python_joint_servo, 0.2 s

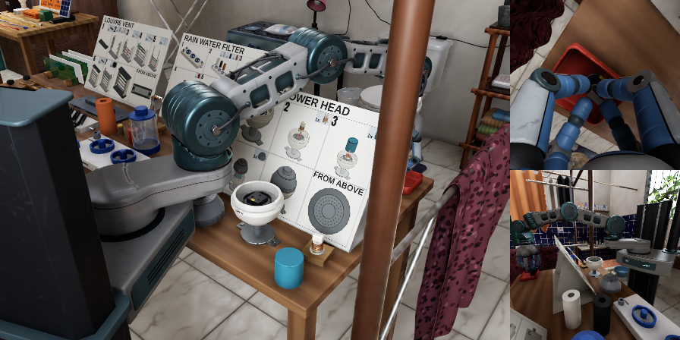R joints 47 -6 67 46 0 68 -103, 573 -472 838, -1 0 -100, 48 88 0, 25, tips 0 -22 158, 16 0 155, 0 22 158, -18 0 156. Torso joints 592. Base. Camera -532 -463 1446, 82 28 -51, 31 -95 -2
arm.servo_j([0.828, -0.112, 1.161, 0.797, 0.008, 1.191, -1.791])
arm.gripper.move(0.025)
arm.move_thumb(0.000, -0.022, 0.158)
arm.move_index(0.016, 0.000, 0.155)
arm.move_middle(0.000, 0.022, 0.158)
arm.move_ring(-0.018, 0.000, 0.156)
torso.move(0.592)
base.move(0.000, 0.000, 0.000)

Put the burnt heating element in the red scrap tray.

arm.servo_j([0.824, -0.108, 1.103, 0.790, 0.009, 1.255, -1.793])
arm.gripper.move(0.069)
arm.move_thumb(0.000, -0.044, 0.157)
arm.move_index(0.042, 0.000, 0.157)
arm.move_middle(0.000, 0.044, 0.158)
arm.move_ring(-0.043, 0.000, 0.157)
